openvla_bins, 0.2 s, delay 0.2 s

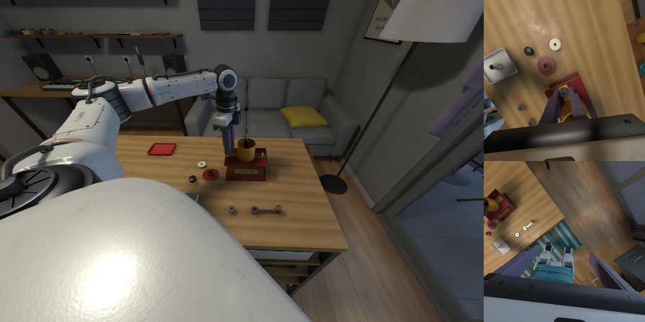R 247 -4 119, 0 74 67, 68 49 -54, 128. L -49 -46 634, 0 74 67, 31 -63 71, 23. Base. Head 47 42. Camera 511, 0 -74 -67

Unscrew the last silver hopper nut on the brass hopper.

128 128 128 128 128 128 255 127 128 128 128 126 127 75 128 128 128 128 128
